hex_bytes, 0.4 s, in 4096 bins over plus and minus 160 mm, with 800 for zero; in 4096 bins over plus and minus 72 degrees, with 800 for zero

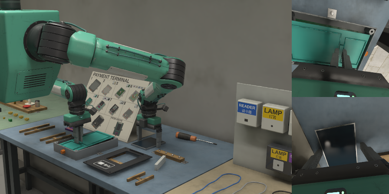R 12 624 1726, 0 100 0, 70 0 -71, 110. L -291 586 1646, 0 100 2, -69 1 -73, 10. Base. Camera 638, 0 23 97, 100 0 0

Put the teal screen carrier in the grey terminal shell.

8008008008008008000098057FB7BD7FD7FD804FFD800800800
